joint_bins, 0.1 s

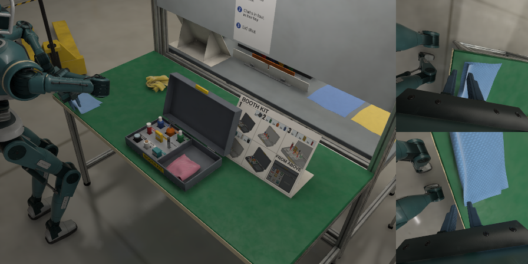R joints 80 38 -108 137 -123 82 15, 290 -111 851, 17 1 -99, 99 -2 17, 24. L joints 76 38 -105 136 -124 85 12, 296 110 849, 17 0 -98, 98 0 17, 24. Torso joints 392. Base. Camera -365 -1763 2094, 52 55 -65, 74 -68 1

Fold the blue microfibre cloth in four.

132 129 133 127 139 129 124 56 131 129 132 127 138 129 125 55 128 128 128 128
